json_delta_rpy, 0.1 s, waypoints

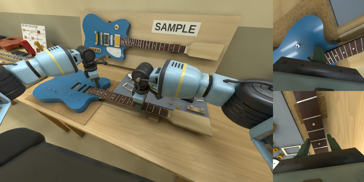R 490 75 892, 0 0 -100, -99 11 0, 57. L 575 393 900, 0 0 -100, -75 -67 0, 0. Base. Head 15 45. Camera 196 21 1303, 68 18 -71, 26 -97 0

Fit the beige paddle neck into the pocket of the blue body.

{"right": {"position": {"x": -0.6, "y": 0.2, "z": -0.2}, "rotation": {"roll": 0.2, "pitch": 0.4, "yaw": 0.0}}, "left": {"position": {"x": 0.1, "y": -0.3, "z": -2.5}, "rotation": {"roll": 0.0, "pitch": 0.1, "yaw": 0.5}}, "base": {"forward": 0.3, "left": 0.0, "turn_left": 0.0}, "head": {"pan": 0.1, "tilt": -0.7}}
